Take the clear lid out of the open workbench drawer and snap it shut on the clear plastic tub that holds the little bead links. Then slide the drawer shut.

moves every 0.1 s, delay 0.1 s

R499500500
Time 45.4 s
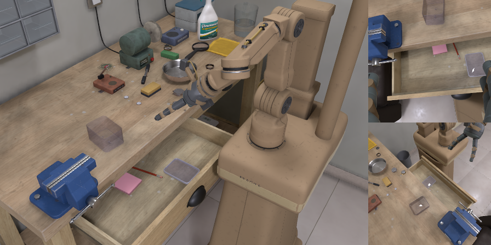C539 R491648441440573533562516577106t500437622i510562623m490562623e559599462

Rt500497499i500503499m500503499
Rt500489494i500512494m500512494
Rt500479486i500522486m500522486
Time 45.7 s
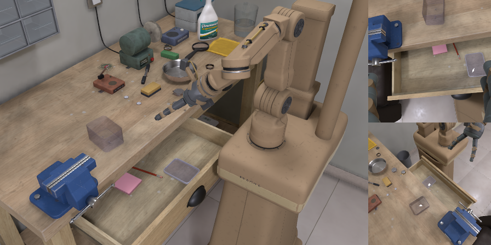C539 R491648441440573533562516577106t500433621i510566622m490566622e559599462

Rt500475481i500526481m500526481
Rt500480483i500521483m500521483
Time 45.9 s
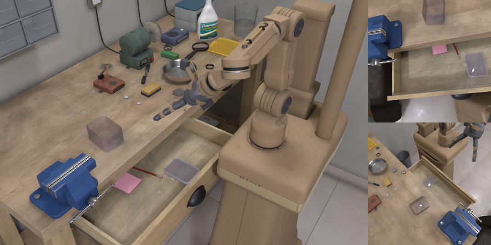C539 R491648441440573533562516577106t500418611i510582612m490582612e559599462

hold
hold
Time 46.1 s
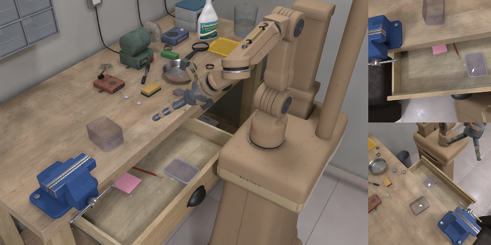C539 R491648441440573533562516577106t500408602i510592603m490592603e559599462

hold
R497501501500500499500i500501499m500501499
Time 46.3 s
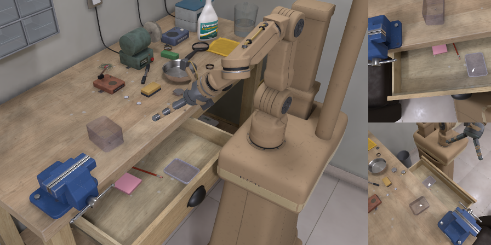C539 R491648441440573533562516577106t500407600i510592603m490592603e559599462

R493504506500498496500t500506505i500495504m500495504
R488507512501496493500t500512510i500489508m500489508
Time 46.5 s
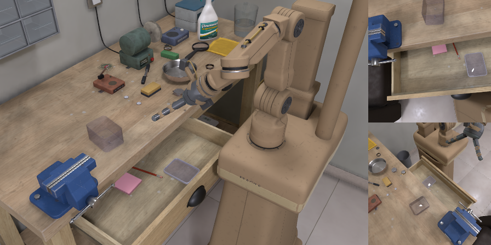C539 R490648442442575532562514577106t500409602i510591604m490591604e559599462

R483510519501494491500i500488509m500488509
R479512523500491489500i500488508m500488508
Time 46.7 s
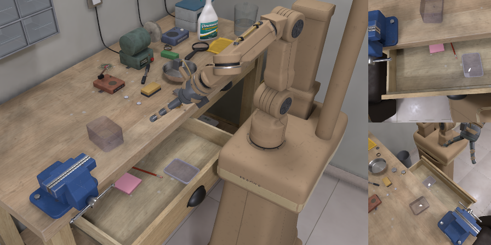C539 R487651446446578531559509580106t500422614i510582611m490582611e558599462

R477514526500489488500i500495504m500495504
R476515527499488489500t500493493i500495504m500495504
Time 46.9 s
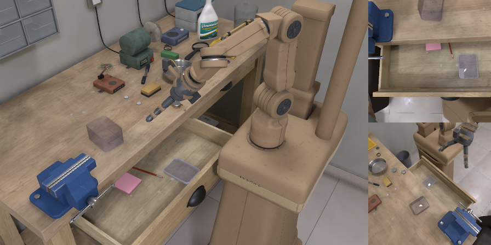C539 R482654452451583526553504585106t500421613i510577614m490577614e556599461

R476515528498487490500t500504502i500497502m500497502
R477515528498486492500t500506505
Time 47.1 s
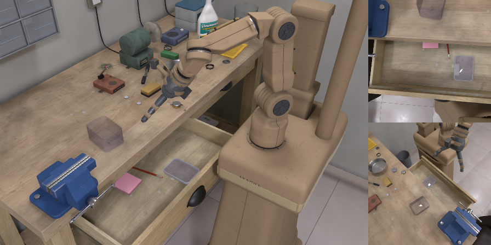C539 R477657458456588520544502590106t500419610i510575616m490575616e552600461

R477514527497485494500
R477514526496484495500t500503502
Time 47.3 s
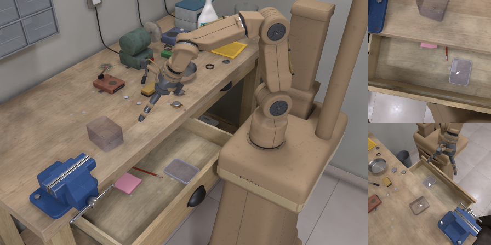C539 R472661464459590512534502594106t500424615i510574616m490574616e548601462

R478514526496484498500
R480513525496484500500
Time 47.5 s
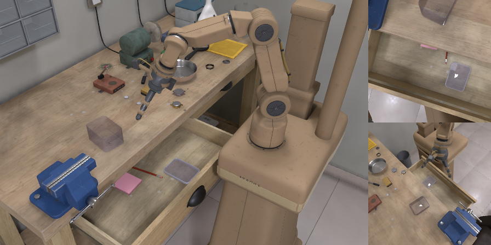C539 R467664470460591504522505597106t500425615i510574616m490574616e542602464

R481513523496483501500
R482512522496483502500
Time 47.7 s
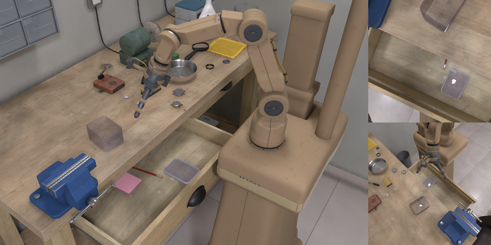C539 R463667475459591496509509599106t500425615i510574616m490574616e537604467

R483512521496484504500
R483512520497484505500
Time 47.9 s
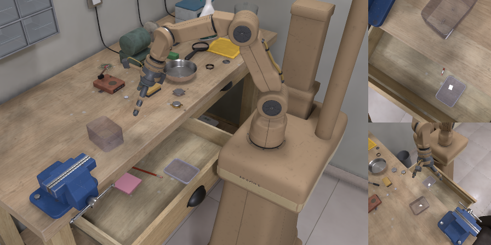C539 R460669480458590487496513599106t500425615i510574616m490574616e533607472

R484511519498484506500
R485510518498485508500
